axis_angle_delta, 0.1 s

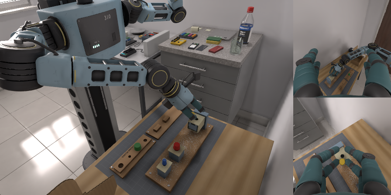R 563 -22 120, 37 52 -78, 82 -58 0, 11, tips 18 -13 131, 19 14 131, -19 14 131, -19 -14 131. L 342 117 515, 60 -79 -9, -80 -61 4, 112, tips 19 66 131, 19 -66 131, -19 -66 131, -19 66 131. Base. Camera 748 -482 534, -53 61 -59, 79 61 -7

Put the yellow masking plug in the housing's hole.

right position: 0.8 1.0 -0.3; gripper: 1.1; thumb: 0.0 0.0 0.0; index: 0.0 0.1 0.0; middle: 0.0 -0.3 -0.1; ring: 0.0 0.3 -0.1
left position: 0.0 0.0 0.0
